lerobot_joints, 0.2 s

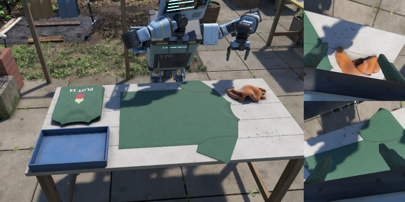R joints 147 12 -71 115 -59 101 -66, 303 -3 1046, 0 0 -100, 8 100 0, 104. L joints 58 112 -1 133 122 -93 39, 311 390 993, 0 0 -100, 0 100 0, 110. Torso joints 306. Base. Camera 1715 -284 1798, -78 6 -63, 8 100 0
{"right_j1.pos": 147.2, "right_j2.pos": 11.9, "right_j3.pos": -70.6, "right_j4.pos": 114.7, "right_j5.pos": -58.5, "right_j6.pos": 100.5, "right_j7.pos": -65.6, "right_grip.pos": 95, "left_j1.pos": 57.9, "left_j2.pos": 112.2, "left_j3.pos": -1.0, "left_j4.pos": 132.6, "left_j5.pos": 121.6, "left_j6.pos": -93.4, "left_j7.pos": 38.6, "left_grip.pos": 100, "t1.pos": 306.2, "forward.pos": 0.0, "left.pos": 0.0, "turn_left.pos": 0.0}

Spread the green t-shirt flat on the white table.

{"right_j1.pos": 146.5, "right_j2.pos": 17.0, "right_j3.pos": -71.8, "right_j4.pos": 118.7, "right_j5.pos": -58.5, "right_j6.pos": 99.7, "right_j7.pos": -61.7, "right_grip.pos": 90, "left_j1.pos": 57.9, "left_j2.pos": 112.2, "left_j3.pos": -0.9, "left_j4.pos": 132.6, "left_j5.pos": 121.6, "left_j6.pos": -93.4, "left_j7.pos": 38.6, "left_grip.pos": 100, "t1.pos": 306.0, "forward.pos": -0.1, "left.pos": -0.1, "turn_left.pos": 0.0}
